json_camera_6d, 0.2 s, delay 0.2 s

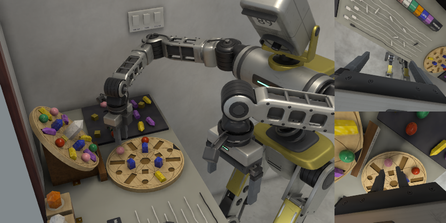R -162 95 1377, 3 83 56, 45 -51 73, 31. L 138 151 837, 3 83 56, -60 -43 67, 110. Base. Camera 1728, -3 -83 -56
{"right": {"position": [-0.162, 0.095, 1.377], "rotation": [-0.894, -0.226, 0.387, 0.447, -0.513, 0.733], "gripper": 0.031}, "left": {"position": [0.138, 0.151, 0.837], "rotation": [-0.796, 0.360, -0.486, -0.604, -0.431, 0.670], "gripper": 0.110}, "base": [0.000, 0.000, 0.000]}

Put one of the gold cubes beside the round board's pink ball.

{"right": {"position": [-0.231, 0.062, 1.436], "rotation": [-0.984, -0.071, 0.164, 0.175, -0.562, 0.808], "gripper": 0.031}, "left": {"position": [0.138, 0.151, 0.837], "rotation": [-0.796, 0.360, -0.486, -0.604, -0.430, 0.670], "gripper": 0.110}, "base": [0.000, 0.000, 0.000]}
